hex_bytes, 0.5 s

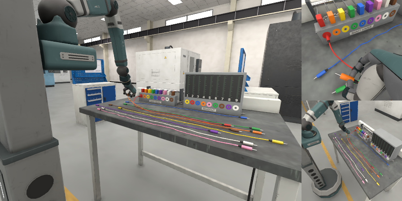R -181 188 1083, -46 75 48, 88 44 17, 1, tips 18 34 106, 19 56 108, 7 45 62. Base. Camera 260, 0 20 98, 100 0 0

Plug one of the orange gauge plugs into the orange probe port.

8CD8EF7CB7F2971C04FFF800800800800800800800800800800800800
